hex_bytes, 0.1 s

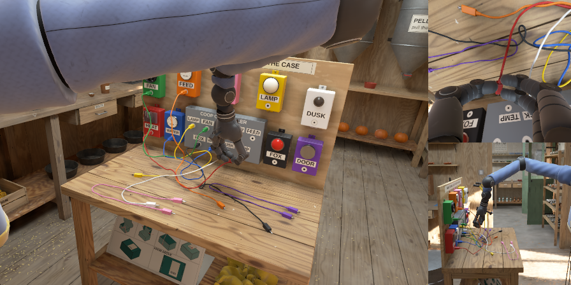R 95 437 932, 20 96 20, -71 0 70, 4, tips 0 -15 159, 15 11 160, -15 13 162. Base. Camera 542, 3 37 93, 100 -8 0

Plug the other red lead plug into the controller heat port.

7E691C7337AC8116EBFFF8008117FF800800800800800800800800800
